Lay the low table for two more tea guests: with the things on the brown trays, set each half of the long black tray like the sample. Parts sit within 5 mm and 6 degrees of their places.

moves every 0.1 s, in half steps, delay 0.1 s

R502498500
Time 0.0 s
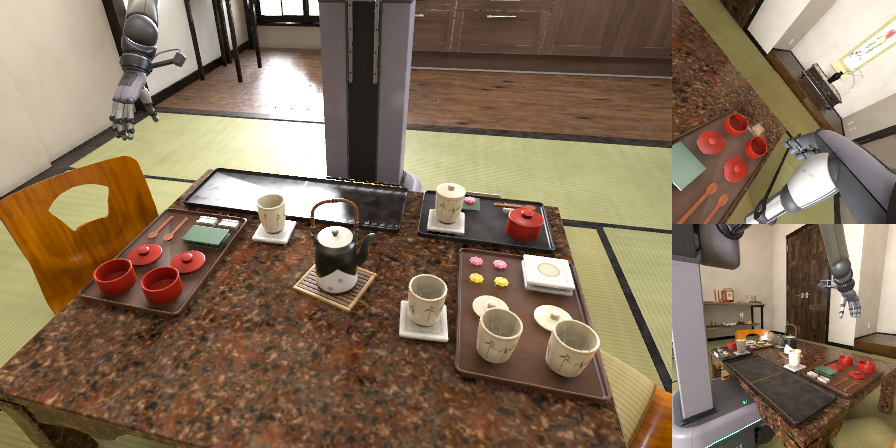C535 R388590474500600500474500403081t513490603i518589604m503590605r489590602e400497553

hold
Ri501500500r500491501
Rm501500500r500464495
Ri502500500m502500500r502447473
Rr502458456
hold
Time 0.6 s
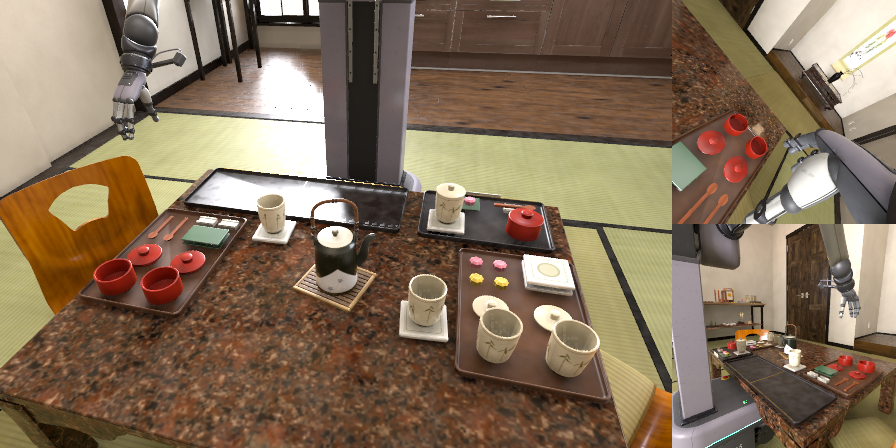C535 R388590474500600500474500403081t513490603i519589604m505590605r490542587e400497553

Rr501496482
Rr500499494
Rt500501500i500499500m500499500r500500495
R508510497t500505501i500495501m500495500
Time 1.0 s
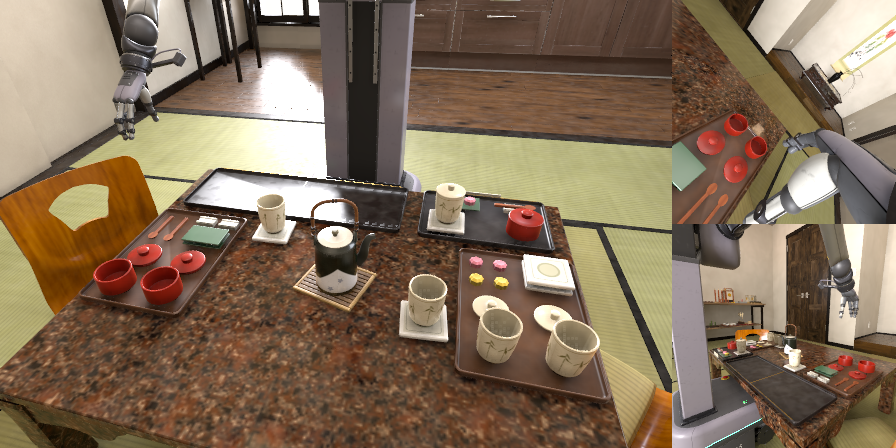C535 R388590474500600500474500403081t513489603i520589604m505590605r492533558e400497553

R519526492t500505501r500501498
R533550487t500504501m500499500
R548574482m500498500
R562594478500498500500e504552434
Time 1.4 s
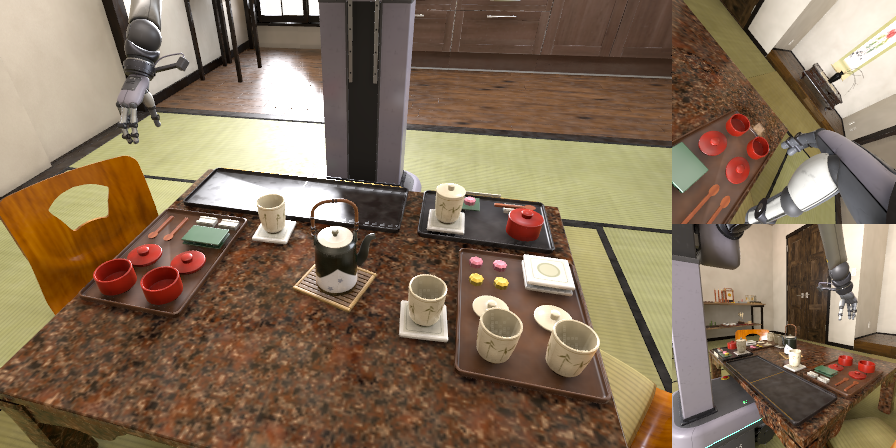C535 R391595473500600500474500403078t513495604i520584605m505586605r491534555e400500548

R572606477
R577614475
R578616477
R570606480
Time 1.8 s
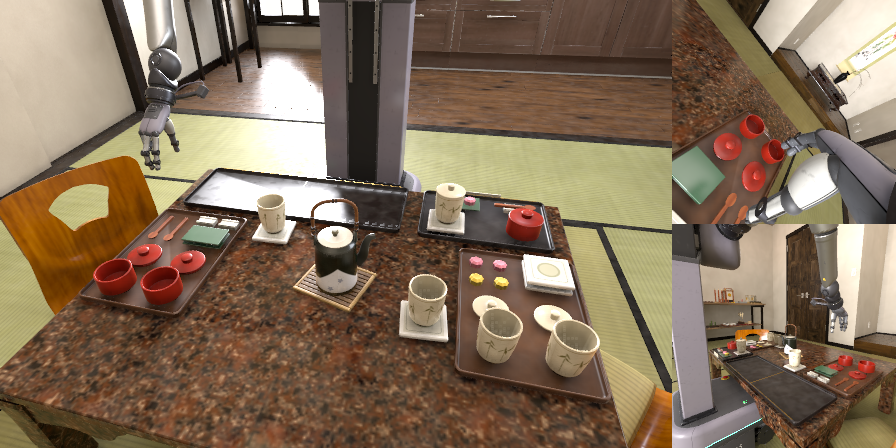C535 R401611469499600500475500403076t513495605i520584605m505584605r491534555e402511537

R558586485
R541560490
R527538492
hold
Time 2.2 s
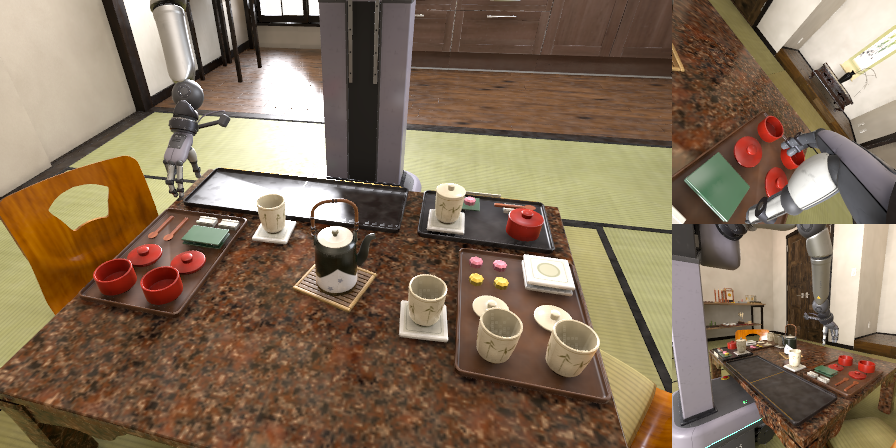C535 R410625467500600500475500403076t513495605i520584605m505584605r491534555e406521531

hold
R502502500
hold
hold
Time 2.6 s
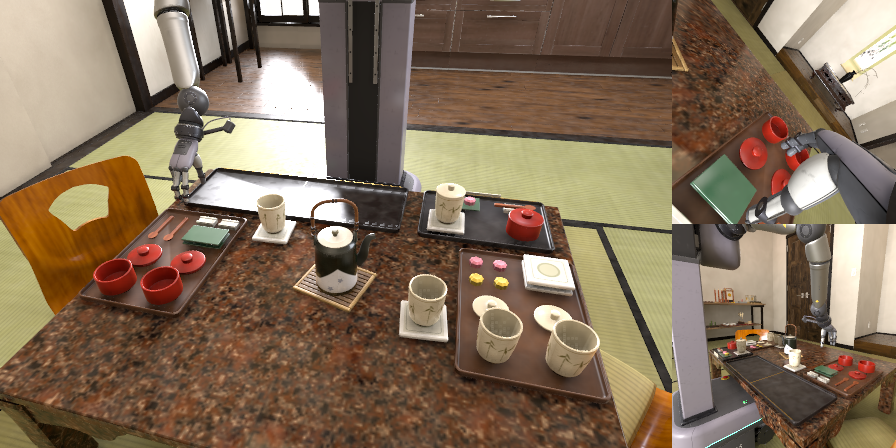C535 R411627466500600500475500403076t513495605i520584605m505584605r491534555e406522530

hold
hold
hold
R502496500
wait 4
R502502500
R502514500e501518506
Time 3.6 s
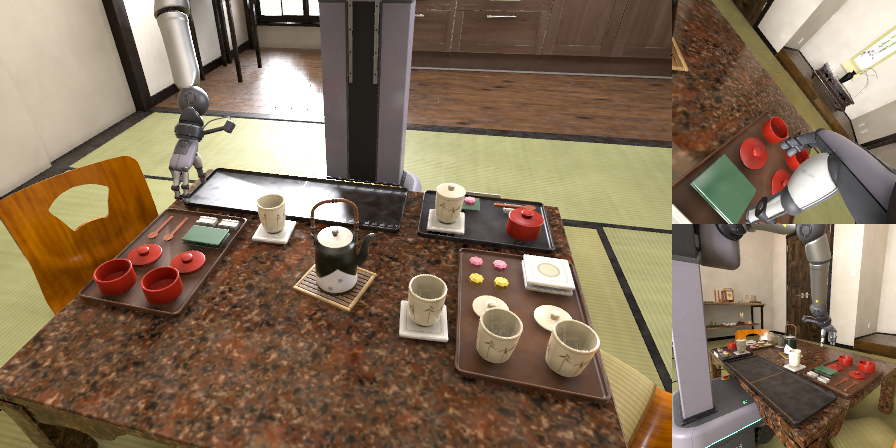C535 R411627466500600500475500403076t513495605i520584605m505584605r491534555e406521530

R502530500e501536506
R500550500e502552504
R500564500e504564498
R500566500e504566498
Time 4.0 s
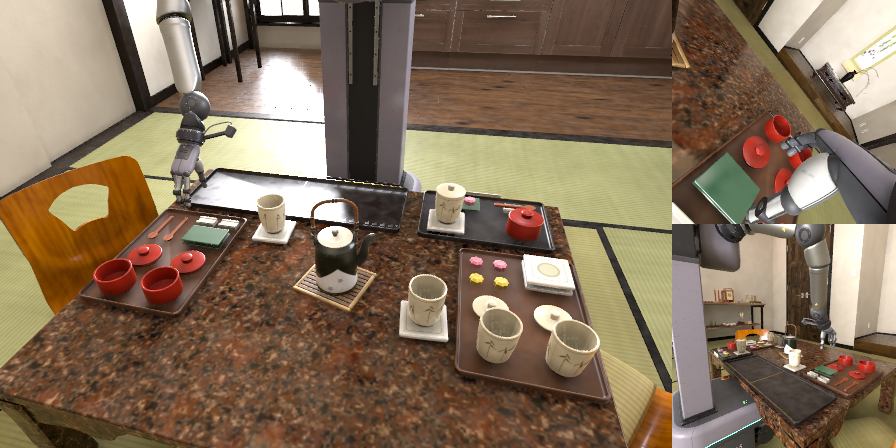C535 R411632466500600500475500403076t513495605i520584605m505584605r491534555e406529531

R502560500e502562498
R500556500e500558500
R502554500e500556500
R502552500e500554500
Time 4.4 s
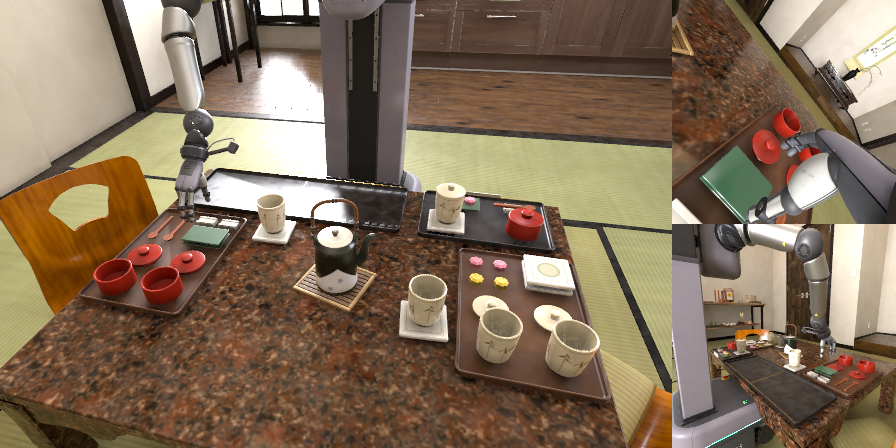C535 R411642466500600500475500403076t513495605i520584605m505584605r491534555e407538531

R500550500e500552500
R500546500e498548502
R500534500e496540504
hold
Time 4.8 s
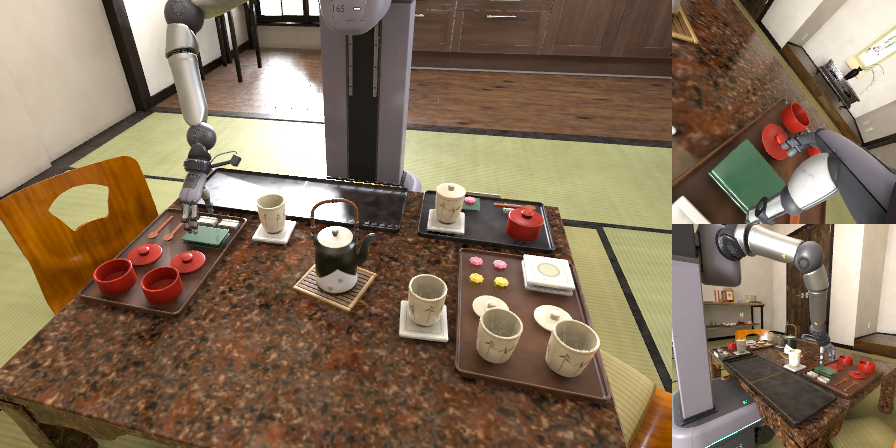C535 R411650466500600500475500403076t513495605i520584605m505584605r491534555e407546531

hold
hold
hold
R502514500
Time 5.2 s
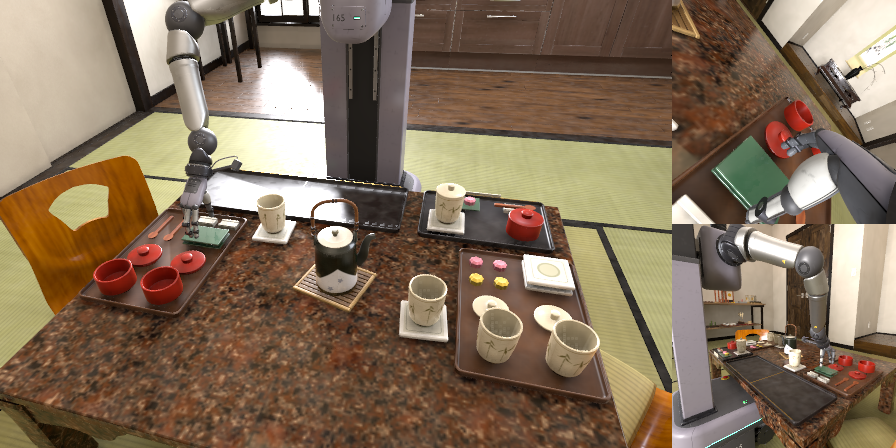C535 R411652466500600500475500403076t513495605i520584605m505584605r491534555e406547531

R502528500
R504540500
R502542500
R502534500
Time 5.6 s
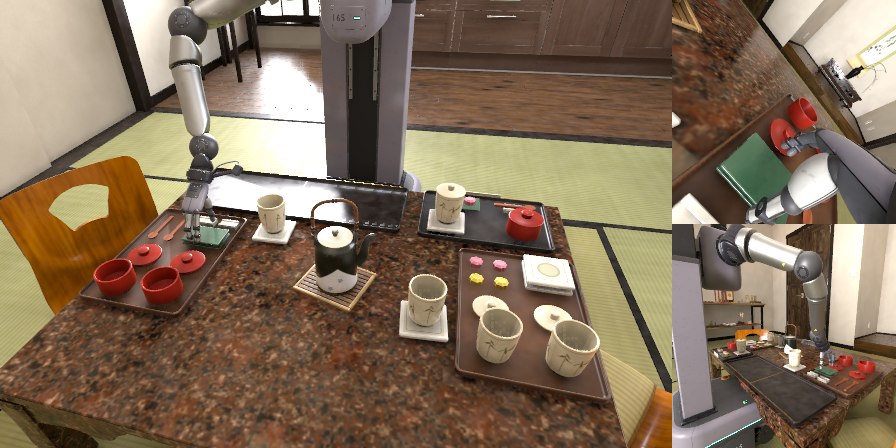C535 R412657466500600500475500403076t513495605i520584605m505584605r491534555e408551530

R502524502
hold
R502504500
hold
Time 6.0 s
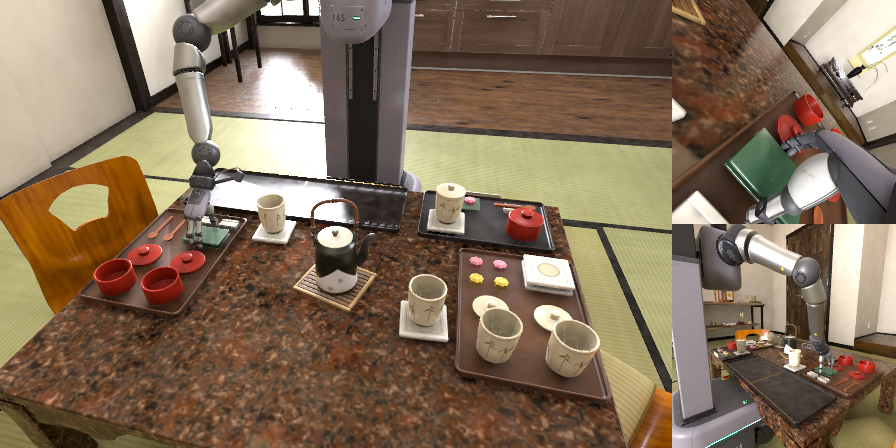C535 R412660466500600500475500403076t513495605i520584605m505584605r491534555e410554529

hold
Rt500505500i500495500m500495500
hold
Ri500495500m500495500
Rt500504500i500495500m500495500
Rt500504500i500495500m500495500
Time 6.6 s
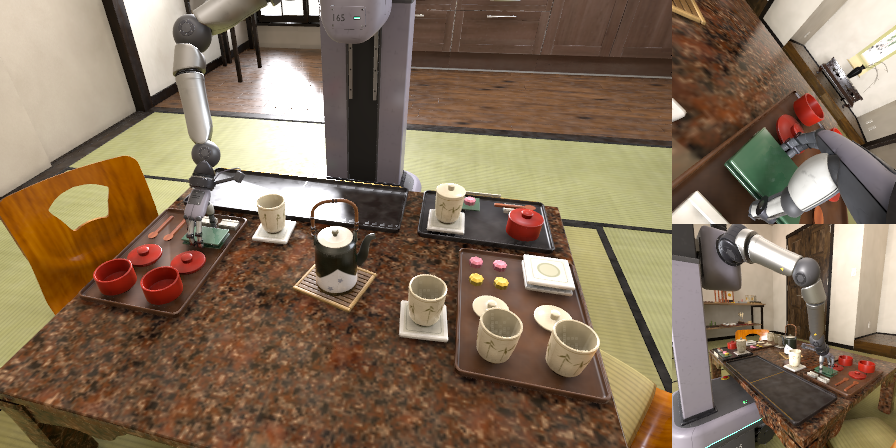C535 R412660466500600500475500403064t513501605i520578605m505578605r491534555e410554529

Rt500504500i500495500m500495500
Rt500501500i500499500m500499500
Rt500506501i500498501m500498500r500500499
Rt500513500i500495500m500495499r500500497
Rt500516500i500493500m500494499
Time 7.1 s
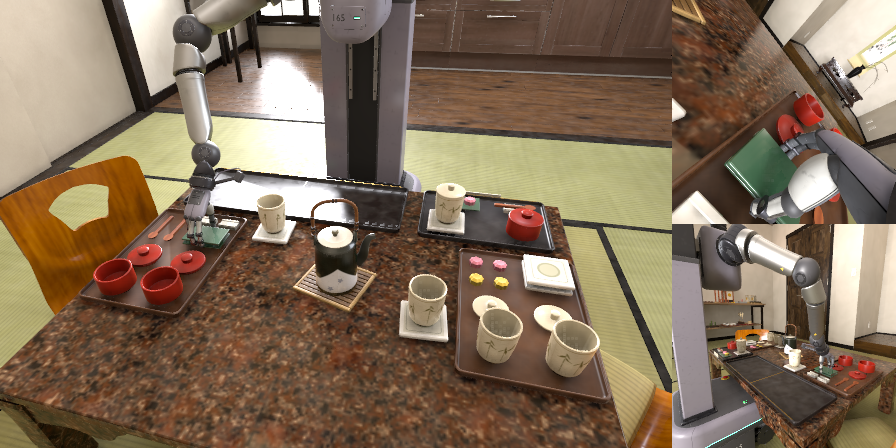C535 R412660466500600500475500403060t513503605i520575606m505576605r491534554e410554529

R502488502
R505472509i499492500m500492499r500500498
R522458528r500500498
R547458557r500500498
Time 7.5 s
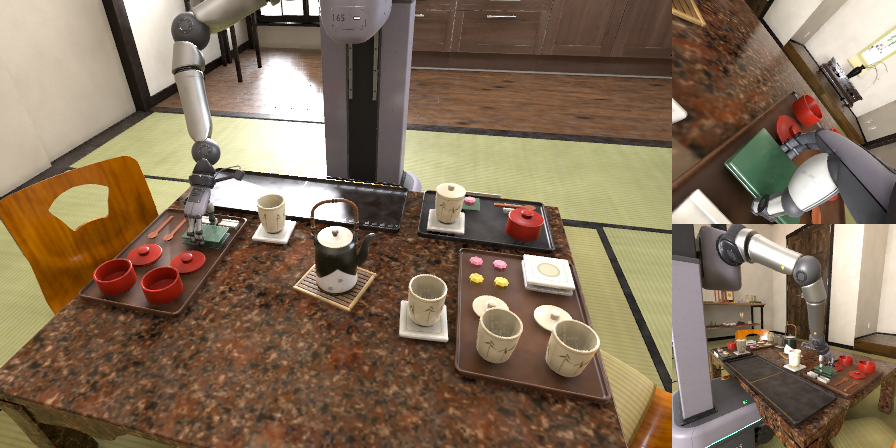C535 R412657468500600500475500403059t512503605i520575605m505575605r491534551e408551531

R569464585
R583472602t501514500m500493500r500501498
R592480611e486490563
R596484611e493500558
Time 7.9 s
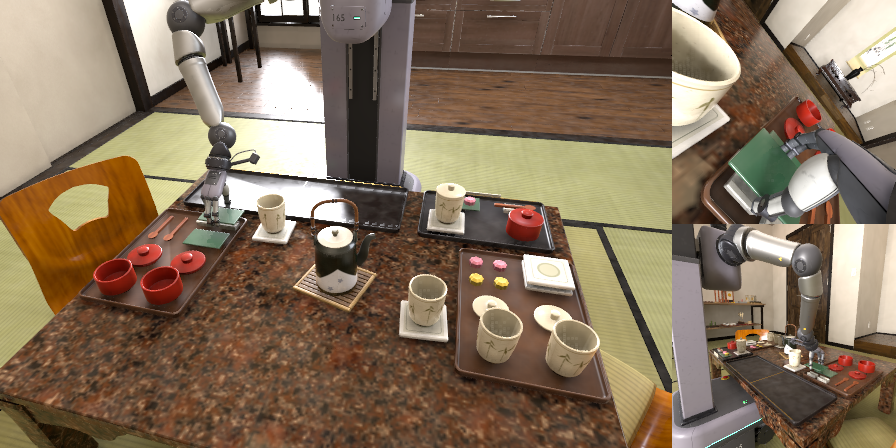C535 R424653482500600500475500403059t513503605i520575605m505575605r491535549e404547540

R603488608r500501498
R609492598
R618494589
R625498580
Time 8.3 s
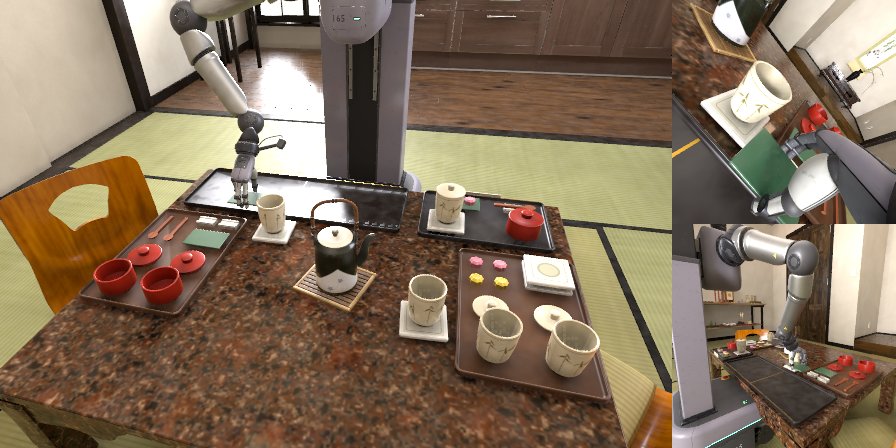C535 R441651499500600500475500403059t513503605i520575605m505575605r491536547e405550545

R630500574
R632502570e536570485
R632504568e545580486
R632508566e557586487
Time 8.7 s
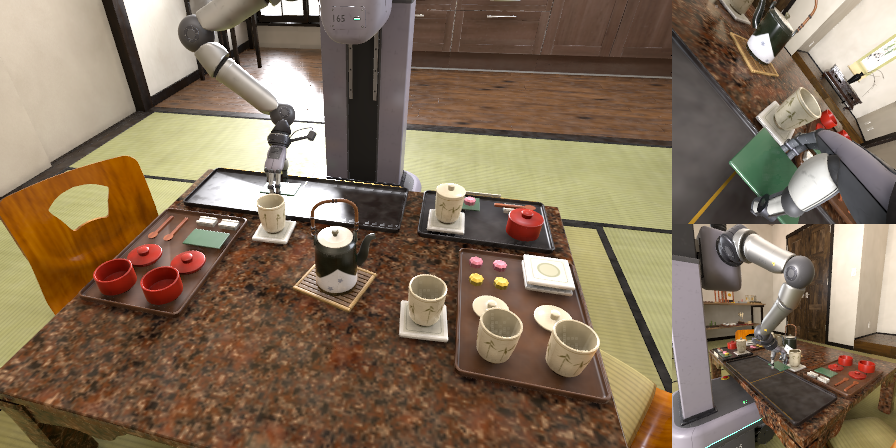C535 R461652511500600500475500403059t513503605i520575605m505575605r491536547e410560543

R633512564e568590486
R633514562e579592489
R623518558e583586494
R604520548e576572499
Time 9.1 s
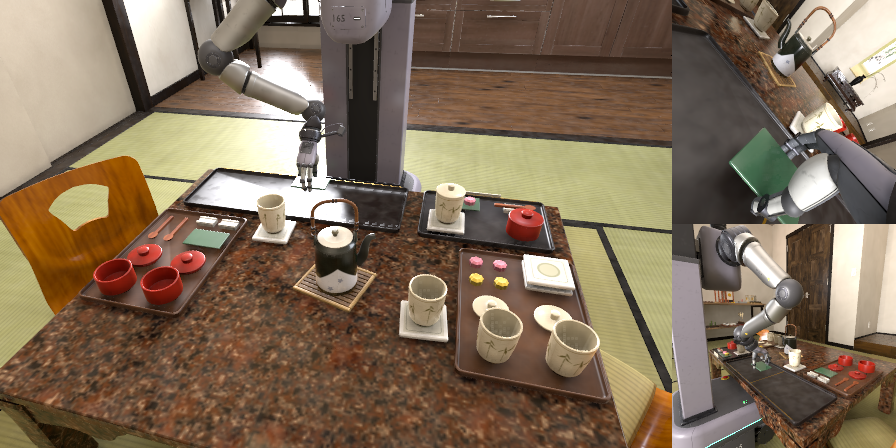C535 R482654521500600500475500403059t513503605i520575605m505575605r491536547e421574541

R577518535
R550514521
R527510511
R512508505
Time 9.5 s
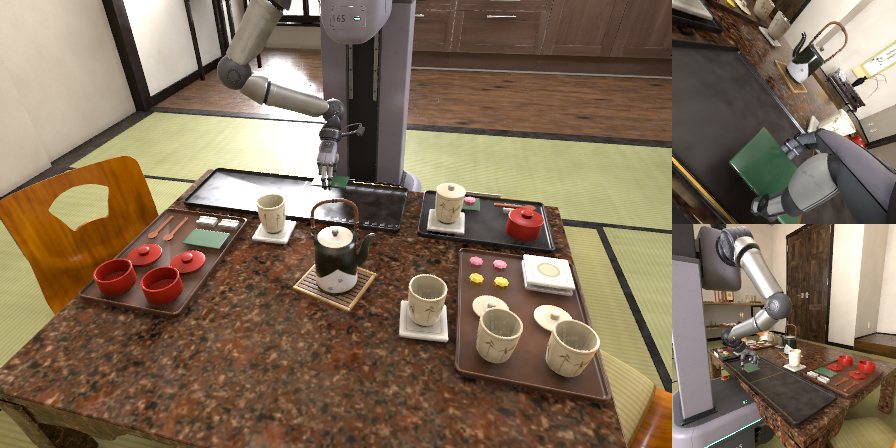C535 R492657525500600500475500403059t513503605i520575605m505575605r491536547e430581541

hold
hold
hold
hold
R504514498
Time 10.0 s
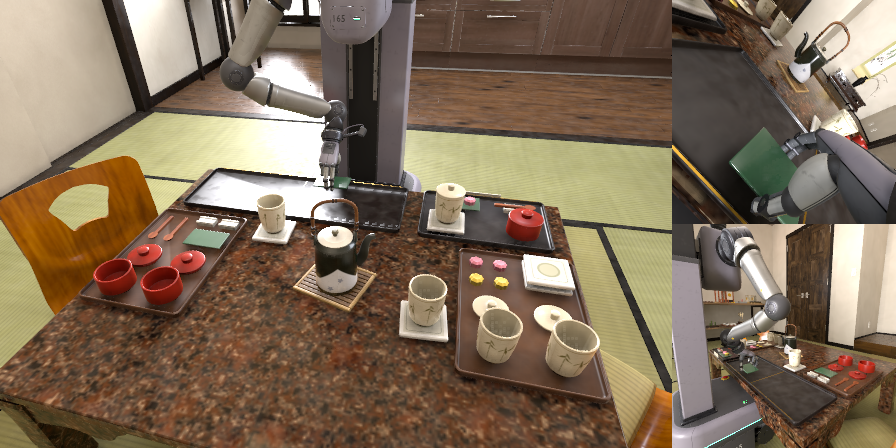C535 R492658526500600500475500403059t513503605i520575605m505575605r491536547e430582541

R506528497
R508534497
R504528496
R502516498
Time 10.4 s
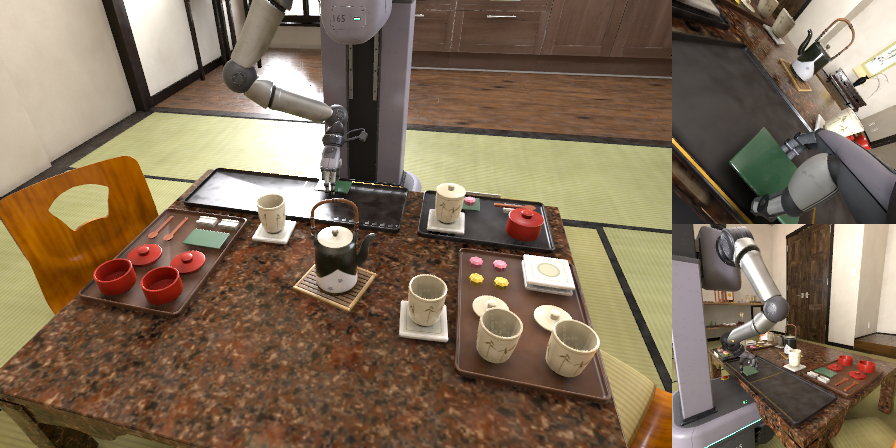C535 R493662525500600500475500403059t513503605i520575605m505575605r491536547e433583540

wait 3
Rt501511500i500494500m500495499
R500500500t500504500i500498500m500498500
Rt500499500i500501500m500501500
Rt500498500i500502500m500502500
Rt500498500i500502500m500502500
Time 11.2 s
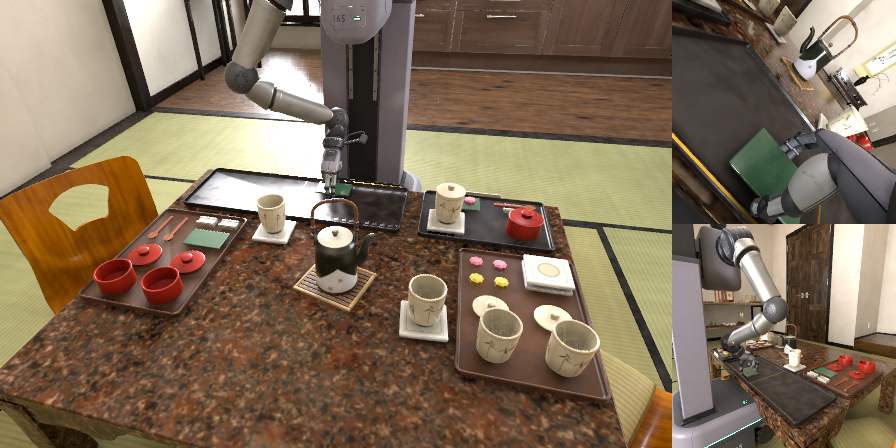C535 R493663525500600500475500403065t513500605i520577605m505577605r491536547e433583540

hold
R502496500i500502500m500502500r500500501
R502480500t500501500r500499502
R498460498
R485444493e467478505
R467436485500502500500t500499500r500499503
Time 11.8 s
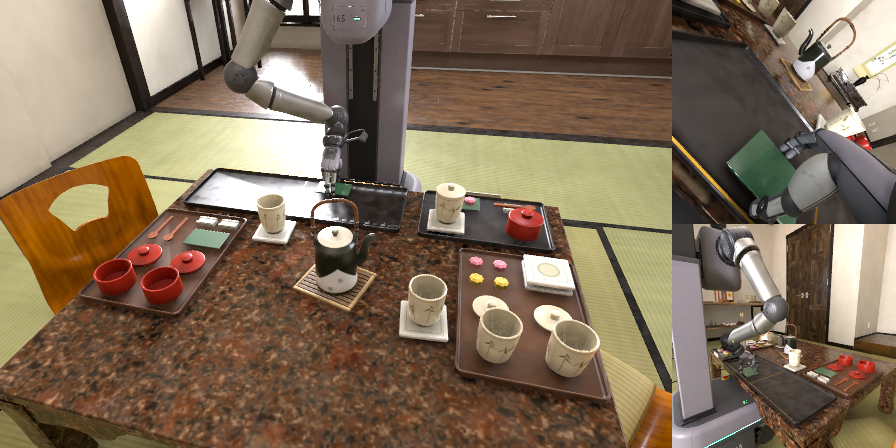C535 R493660525500600500475500403065t513501605i520579605m505579605r491535549e431582540

R440440474r500499505
R421446467500504500500
R417460464500504500500r500500503
R425474469500506500500r500500502
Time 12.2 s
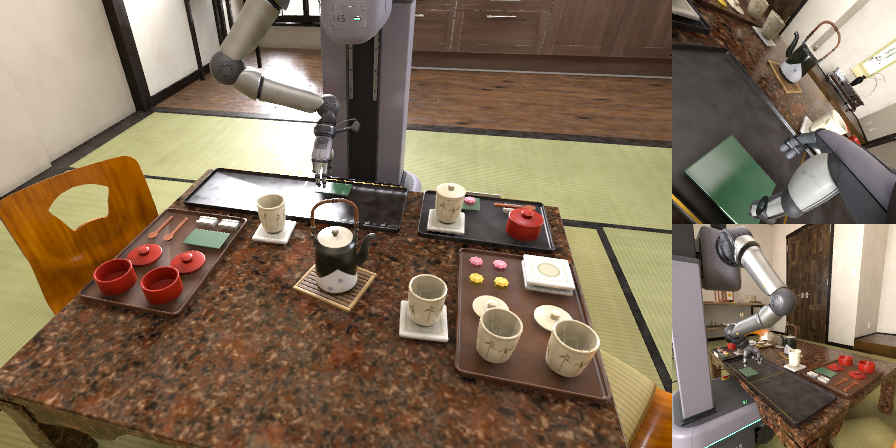C535 R484651521500600500473500404066t513500605i520579605m505579605r492534554e420573541

R450486479
hold
hold
R498498498
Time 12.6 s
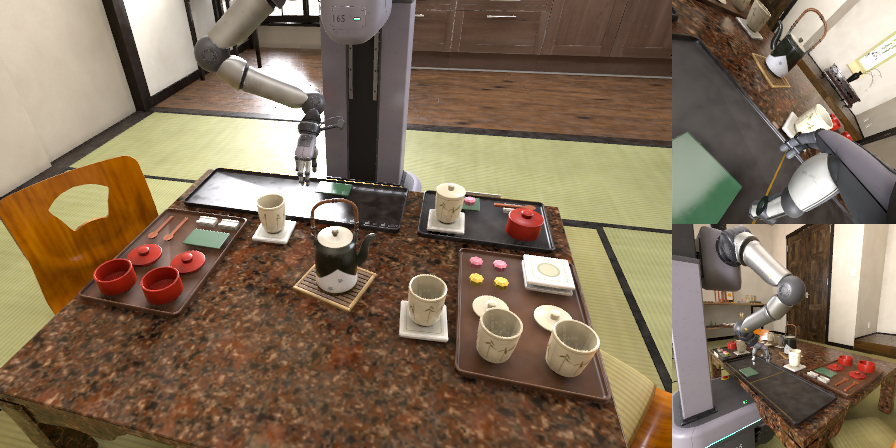C535 R476648518500600500471500404066t513500605i520579605m505579605r492534555e416568541

hold
hold
B501499505
B503495519
B505490537
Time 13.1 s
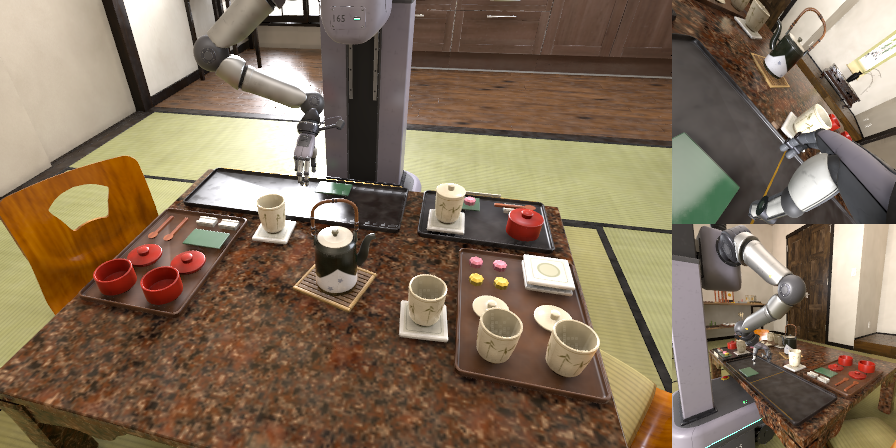C535 R476648517500600500472500404066t513500605i520579605m505579605r492534555e415568539

B507487549
B507486551
B506488543
B504493527
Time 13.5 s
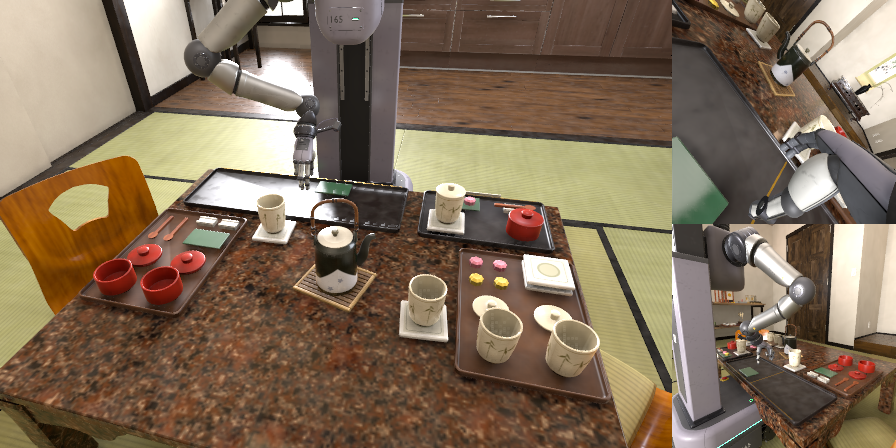C535 R475648511500600500486500401066t513500605i520579605m505579605r492534555e412568523

hold
hold
hold
hold
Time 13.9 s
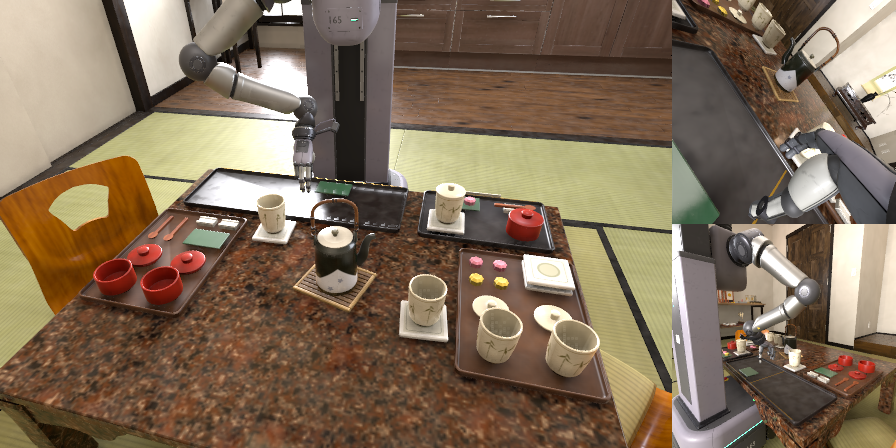C535 R476648509500600500489500401066t513500605i520579605m505579605r492534555e412568521

hold
R484486495500502500500t500495500i500505500m500505500
R465474489500506500500
R432464478500510500500
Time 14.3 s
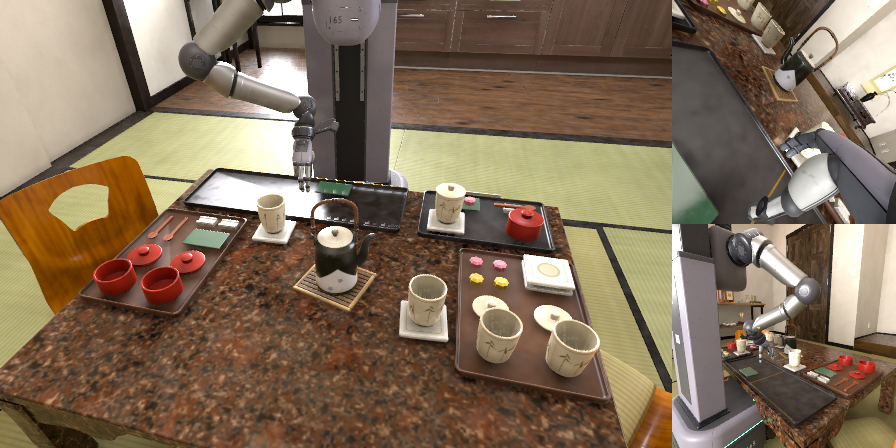C535 R474647509500600500488500401074t513496605i520583605m505583605r492534555e411566522

R403464467500514500500
R381468457500518500500
R372476448500518500500
R371490438500514500500
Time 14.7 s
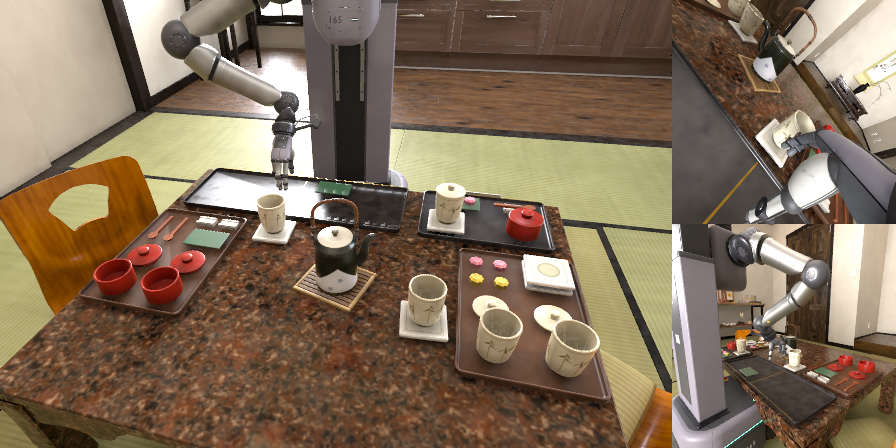C535 R457642503500600500480500402076t513495605i520584605m505584605r492534555e401552527

R374504426500510502500
R381518417e482452524
R386526411500504500500
R390532408
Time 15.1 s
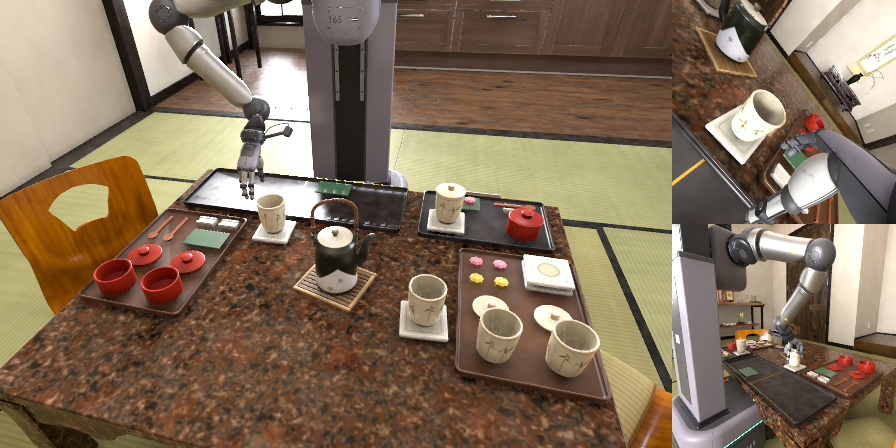C535 R437644490500600500476500403076t513495605i520584605m505584605r492534555e397542531

R390536404
R394540404
R400542408
R417540422
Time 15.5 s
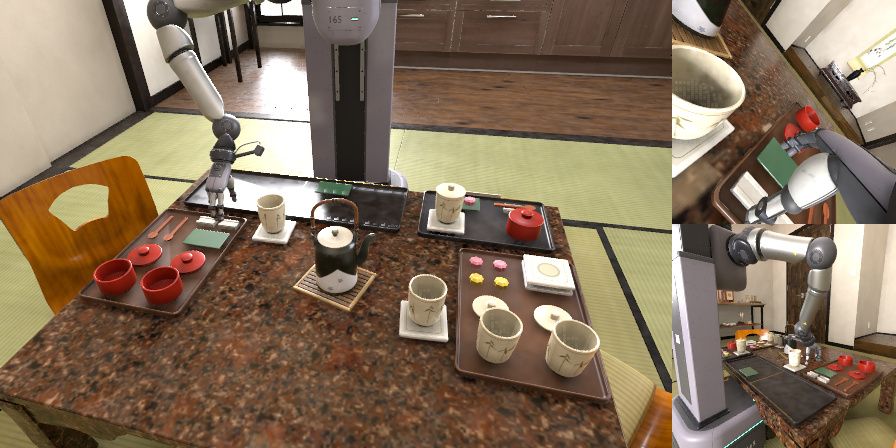C535 R418651473501600500475501403076t513495605i520584605m505584605r492534555e398543527

R435536440
R459528462
R478520480
hold
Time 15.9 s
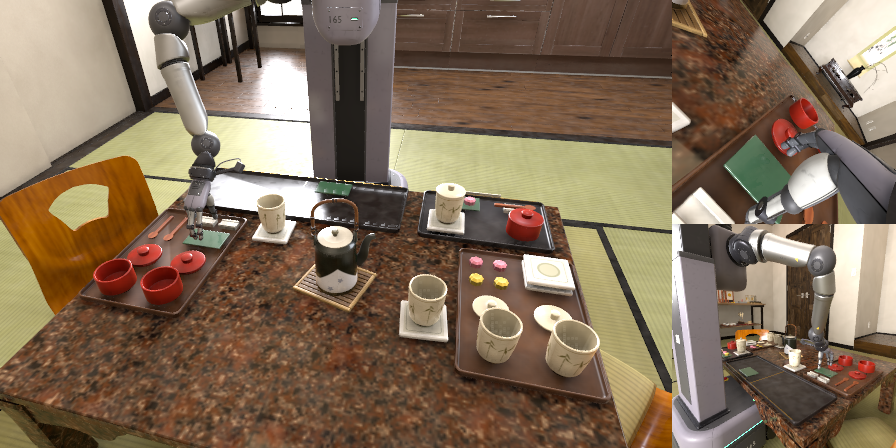C535 R412656467501600500475501403076t513495605i520584605m505584605r492534555e400546522

R498504496500500502500
R500500498
hold
hold
hold
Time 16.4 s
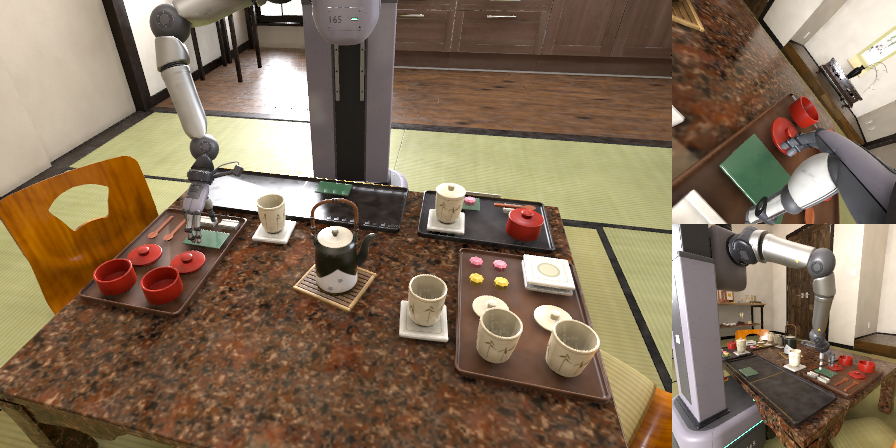C535 R411656467500600500475500403076t513495605i520584605m505584605r492534555e400547522

R502510500
R502524500
R502532500
R502532502
R502526500
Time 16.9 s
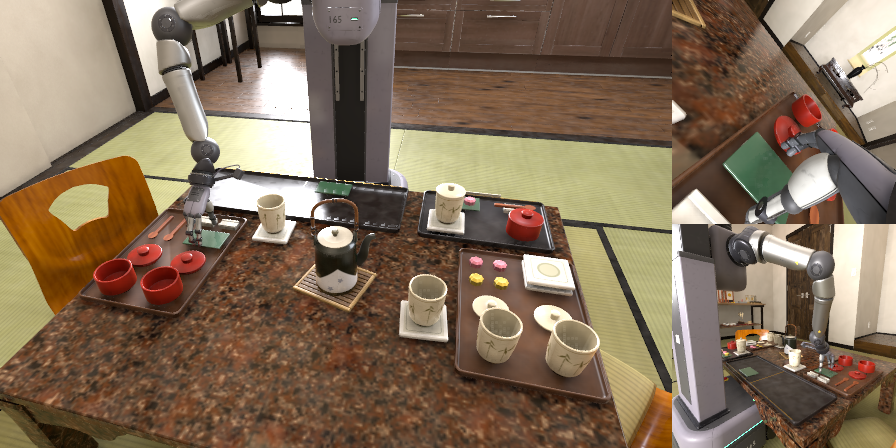C535 R412660467500600500475500403076t513495605i520584605m505584605r492534555e402550520

R502518502
R502510500
hold
R500500500
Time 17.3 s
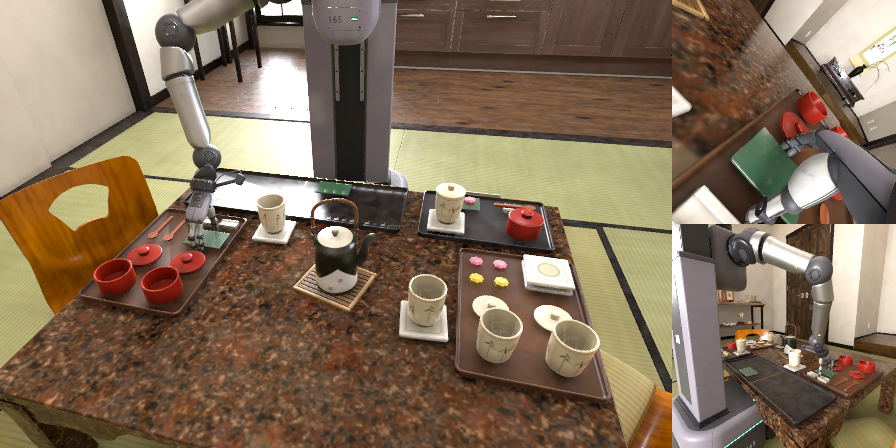C535 R412663467500600500475500403076t513495605i520584605m505584605r492534555e403552519

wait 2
Rt500505500i500495500m500495500
hold
Ri500495500m500495500
Rt500503500i500495500m500495500
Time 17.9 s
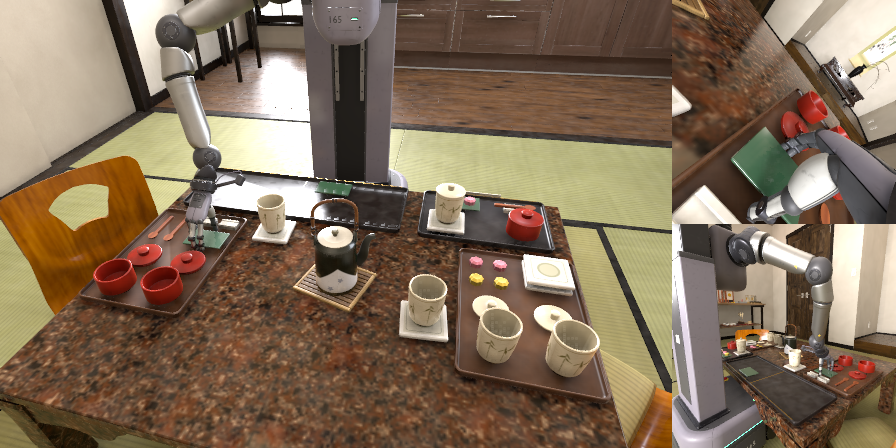C535 R412663467500600500475500403068t513499605i520579605m505580605r492534555e403552519

Rt500504500i500495500m500495500
Ri500495500m500495500
Rt500499500i500499500m500499500
Rt500505500i500498500m500498500
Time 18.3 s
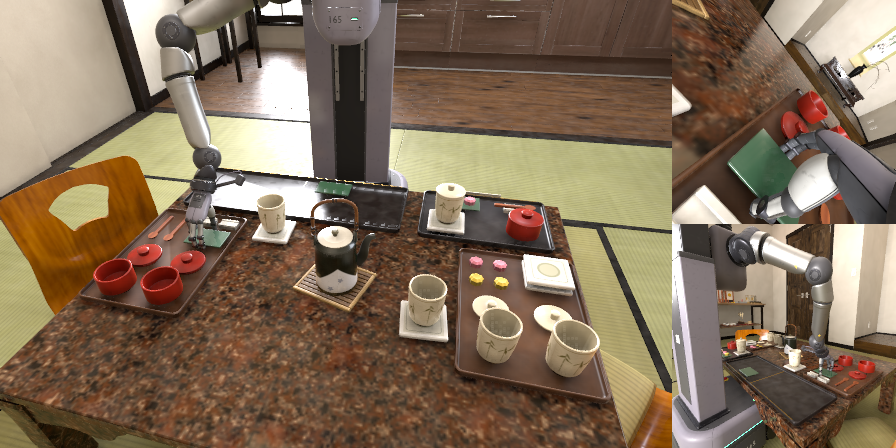C535 R412663467500600500475500403063t513500605i520575605m505575605r492534555e403552519

Rt500511500i500495500m500496499r500500498
Rt500516500i499493500m500494499
R500486502m500493499r500500497
R502464504t501515500i499491500m500492499
R502444524t501515500i500491500r500500498e472458538
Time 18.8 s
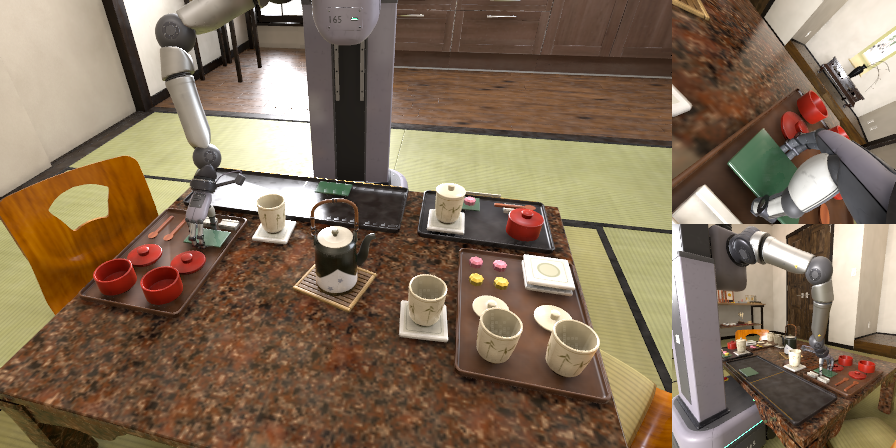C535 R412661467500600500475500403060t513503605i520575605m505575605r492534552e402551520

R505432559r500500498
R505438595
R509454625r500500498
R511474640
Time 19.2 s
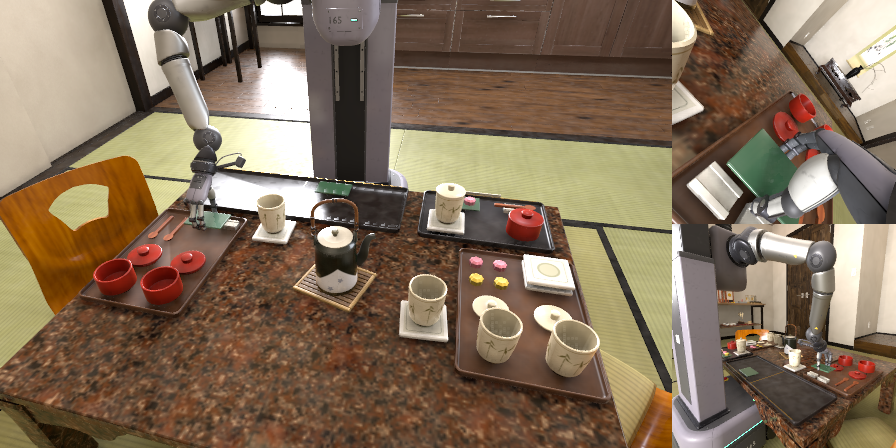C535 R412652479500600500475500403059t513502605i520574605m505574605r492534550e397542530

R513488648r500501498
R512498650
R514502650
R514506652
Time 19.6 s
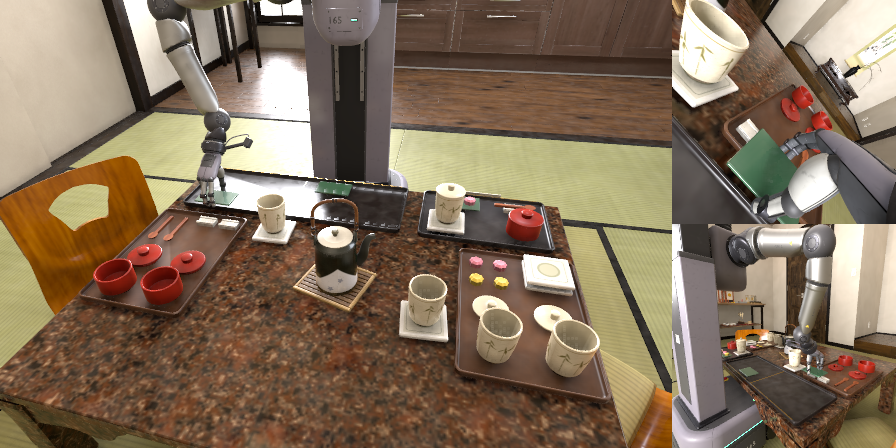C535 R414651503500600500475500403059t513502605i520574605m505574605r492535548e396538538

R512510652r500501499
R512512650
R513516648e509536511
R511518638e511544509
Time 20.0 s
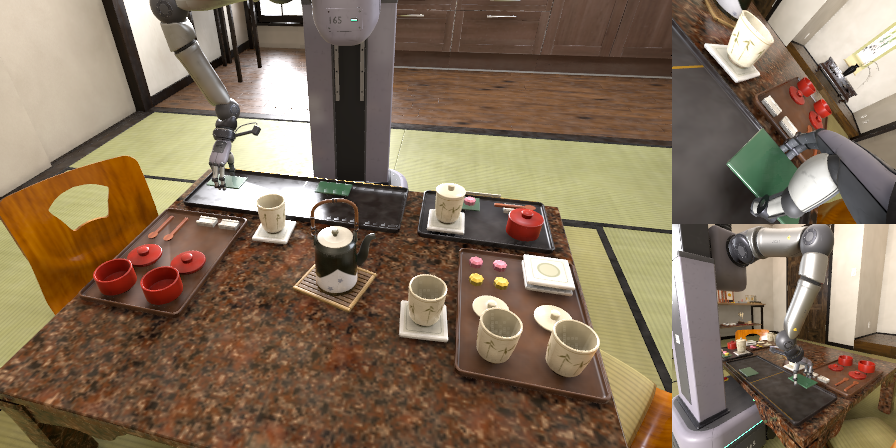C535 R415653527500600500475500403059t513502605i520574605m505574605r491536547e396540541

R511518620e513548507
R510516589e514544505
R507514557
R503512530
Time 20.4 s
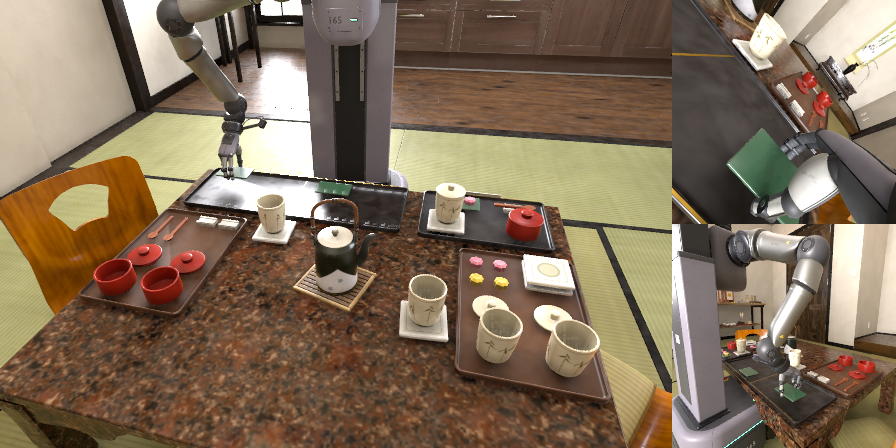C535 R417656543500600500475500403059t513502605i520574605m505574605r491536547e398547542

R501508514
hold
hold
hold
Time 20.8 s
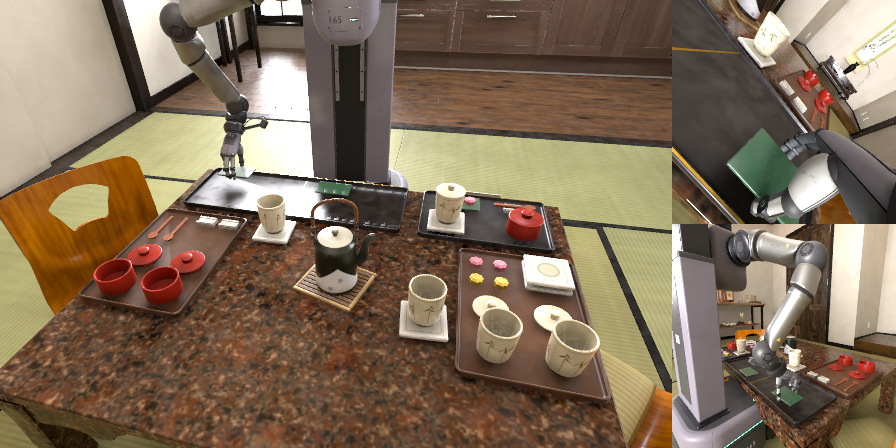C535 R417658545500600500475500403059t513502605i520574605m505574605r491536547e399549542

R500514500500502500500
R500528500
R500532500500504500500
R500524498
R500514498t502516500i499492500
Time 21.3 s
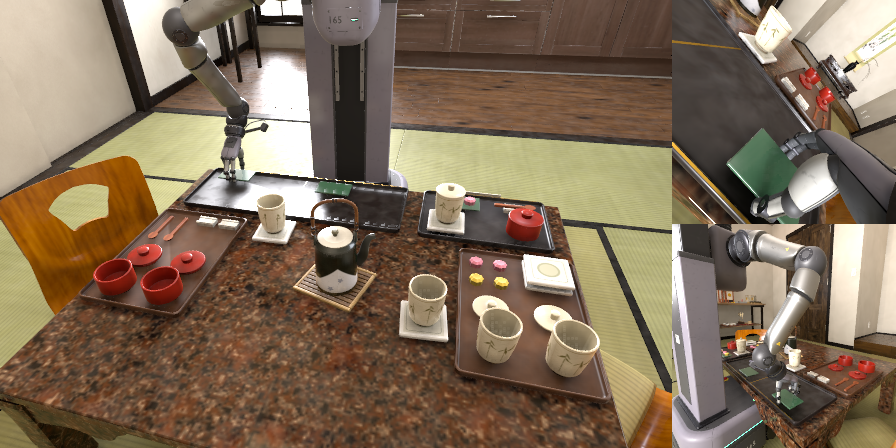C535 R417662545500600500474500403059t513502605i520574605m505574605r491536547e400553541

hold
hold
hold
hold
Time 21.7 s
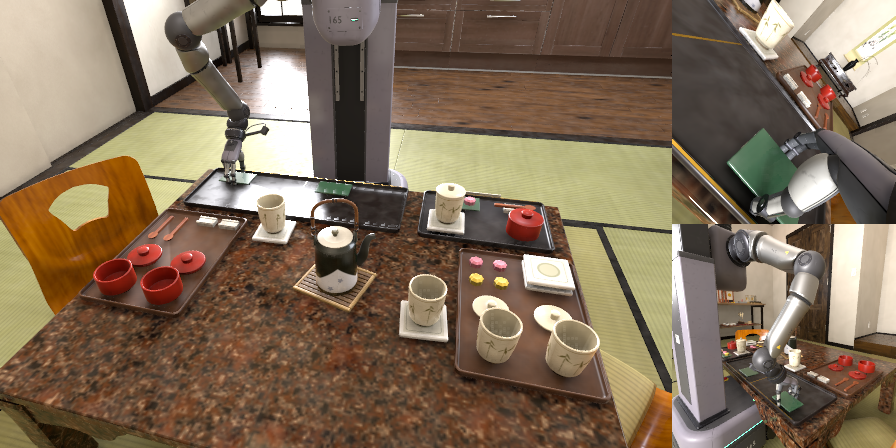C535 R416663545500600500473500404060t514502605i520574605m505574605r491536547e401554540

Rt500508500i500496500m500496500
Rt499500500i500499500m500499500
Rt500498500i500502500m500502500
Rt500498500i500503500m500503500
Rt500498500
Rt500499500
R502488500i500502500m500502500r500499501
R502470500i500502500
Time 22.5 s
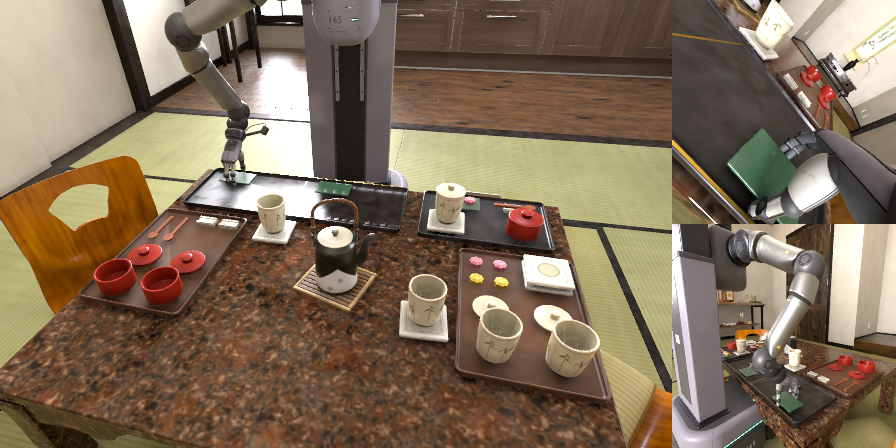C535 R416663545500600500473500404066t513499605i520577605m506577605r491536547e401554540

R502462500r500500501
R500470500t500501500r500499504
Rr500499505
Rt499501500r500499505
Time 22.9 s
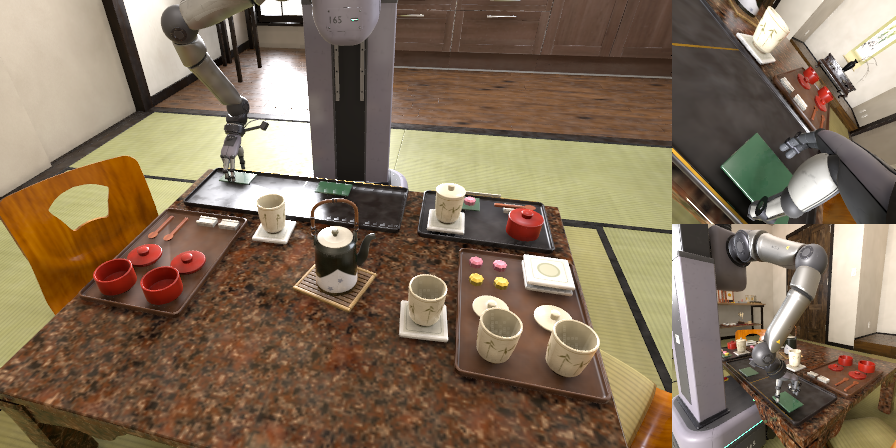C535 R416658545500600500473500404067t513499605i520579605m506579605r492534550e399549541

Rt499500500r500500504
hold
hold
R498486482t500508500i500491500m500491500
